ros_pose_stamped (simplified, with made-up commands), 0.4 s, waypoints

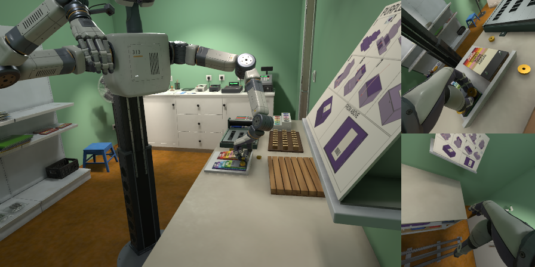R 456 -327 524, 0 0 -100, 100 0 0, 96, tips 15 -12 123, 21 106 124, 4 106 125, -13 107 122, -28 104 102. L 429 305 55, 0 0 -100, 98 18 0, 17, tips 10 -31 124, 24 -65 126, 6 -60 125, -10 -42 59, -22 -41 54. Base. Camera 1233 -605 559, -74 60 -29, 64 77 -5
right_pose: {position: {x: 0.4563, y: -0.3271, z: 0.5236}, orientation: {x: -0.707, y: -0.707, z: -0.001, w: 0.000}}
right_gripper: {position: 0.0960}
right_thumb: {thumb_x: 0.0150, thumb_y: -0.0120, thumb_z: 0.1231}
right_index: {index_x: 0.0211, index_y: 0.1056, index_z: 0.1242}
right_middle: {middle_x: 0.0040, middle_y: 0.1063, middle_z: 0.1253}
right_ring: {ring_x: -0.0125, ring_y: 0.1067, ring_z: 0.1216}
right_little: {little_x: -0.0281, little_y: 0.1044, little_z: 0.1022}
left_pose: {position: {x: 0.4289, y: 0.3051, z: 0.0552}, orientation: {x: -0.639, y: -0.769, z: 0.001, w: 0.001}}
left_gripper: {position: 0.0169}
left_thumb: {thumb_x: 0.0102, thumb_y: -0.0308, thumb_z: 0.1240}
left_index: {index_x: 0.0236, index_y: -0.0651, index_z: 0.1256}
left_middle: {middle_x: 0.0062, middle_y: -0.0604, middle_z: 0.1251}
left_ring: {ring_x: -0.0103, ring_y: -0.0419, ring_z: 0.0594}
left_little: {little_x: -0.0216, little_y: -0.0406, little_z: 0.0537}
base: {forward: 0.0000, left: 0.0000, turn_left: 0.000}

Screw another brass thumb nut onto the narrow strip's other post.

right_pose: {position: {x: 0.4564, y: -0.3257, z: 0.5240}, orientation: {x: -0.707, y: -0.707, z: 0.000, w: 0.000}}
left_pose: {position: {x: 0.4291, y: 0.3084, z: 0.0546}, orientation: {x: -0.638, y: -0.770, z: 0.000, w: 0.001}}
left_gripper: {position: 0.0307}
left_thumb: {thumb_x: 0.0126, thumb_y: -0.0229, thumb_z: 0.1240}
left_index: {index_x: 0.0236, index_y: -0.0724, index_z: 0.1257}
left_middle: {middle_x: 0.0061, middle_y: -0.0704, middle_z: 0.1251}
left_ring: {ring_x: -0.0103, ring_y: -0.0418, ring_z: 0.0601}
left_little: {little_x: -0.0208, little_y: -0.0397, little_z: 0.0544}
base: {forward: 0.0001, left: -0.0001, turn_left: 0.000}
